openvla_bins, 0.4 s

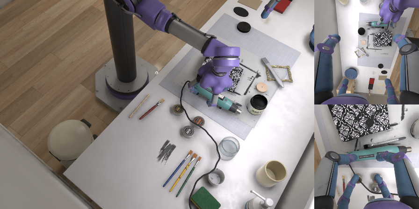R 213 -60 1133, -5 36 93, 7 93 -36, 82, tips 0 -51 179, 51 0 179, 0 51 179, -51 1 178. L 449 -308 860, -1 51 86, -97 19 -12, 195, tips 0 110 179, 110 0 179, 0 -110 179, -110 0 179. Camera 1059, 3 -48 -88

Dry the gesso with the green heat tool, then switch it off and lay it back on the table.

128 121 133 132 133 117 107 128 128 128 128 128 128 128 128 128 128 128 128 128 128 128 128 128 128 255 128 128 128 128 128 128 128 128 128 128 128 128
